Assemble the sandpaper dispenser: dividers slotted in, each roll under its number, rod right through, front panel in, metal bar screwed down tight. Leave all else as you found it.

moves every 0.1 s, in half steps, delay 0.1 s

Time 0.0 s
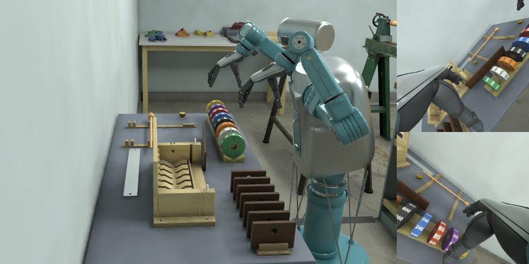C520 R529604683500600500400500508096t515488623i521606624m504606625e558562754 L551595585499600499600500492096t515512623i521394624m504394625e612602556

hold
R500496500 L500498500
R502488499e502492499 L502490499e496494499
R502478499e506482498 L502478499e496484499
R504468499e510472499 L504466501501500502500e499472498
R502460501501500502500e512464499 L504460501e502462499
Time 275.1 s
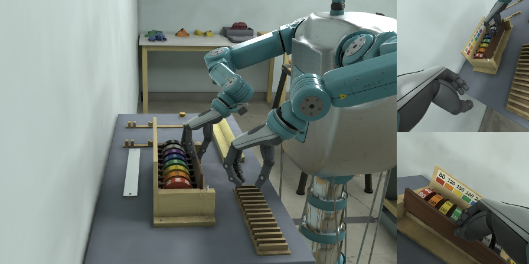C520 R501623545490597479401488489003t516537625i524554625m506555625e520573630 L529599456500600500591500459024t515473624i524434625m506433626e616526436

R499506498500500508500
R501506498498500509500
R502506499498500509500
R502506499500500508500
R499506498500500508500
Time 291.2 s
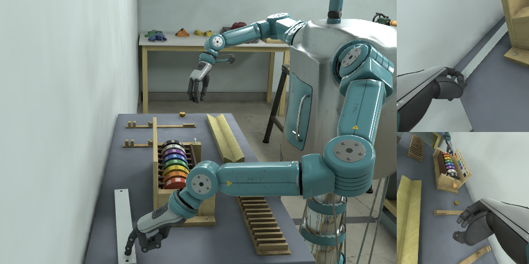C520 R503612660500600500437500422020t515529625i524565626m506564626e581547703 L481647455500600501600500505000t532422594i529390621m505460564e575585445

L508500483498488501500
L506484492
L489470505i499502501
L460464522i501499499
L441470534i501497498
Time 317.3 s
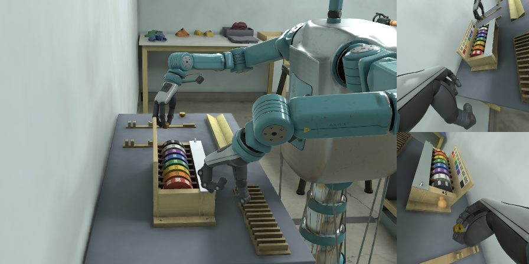C520 R474617614500600500446500416020t515528624i524562626m507563625e541576679 L515607450500600499578500437030t516485607i516422608m506456574e603550432

R525464470500466500500
R526484468500462500500
R528496467499462498500
R529498469499462498500
R529500469500462500500
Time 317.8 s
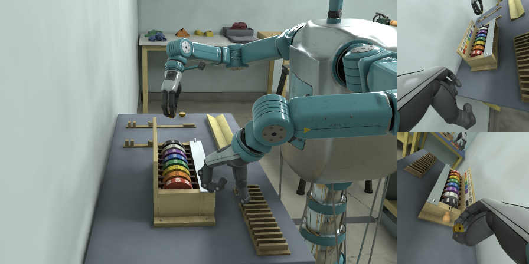C520 R481610606500600500476500403020t515528624i524562626m506563625e536576675 L515607450500600499578500437030t516485607i516422608m506456574e603550432

R528500467500460500500
R528500467500460500500
R529500469500462500500
R529500469499462498500
R529500469499462498500
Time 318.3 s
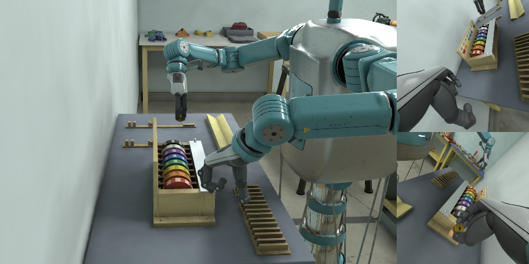C520 R489610598500600500512501401020t515528624i524562626m506563625e532577669 L515607450500600499578500437030t516485607i516422608m506456574e603550432

R528500467500462500500
R528500467500462500500
R529500469500462500500
R527502469500464500500
R523518473500468500500
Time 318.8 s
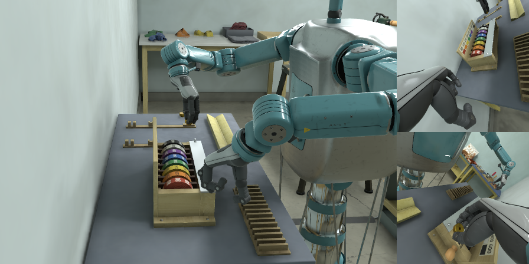C520 R497611589500600500545500411020t515528624i524562626m506563625e527578660 L515607450500600499578500437030t516485607i516422608m506456574e603550432

R519534478500474500500
R513542488500484500500
R505538495e503510497
R500524500
hold
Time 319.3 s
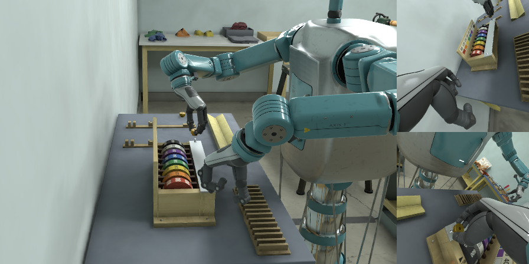C520 R500619585500600500559500419020t515528624i524562626m506563625e527581657 L515607450500600499578500437030t516485607i516422608m506456574e603550432

hold
hold
R502506499499500498500
R504510499
R502512499499500498500
R500512500
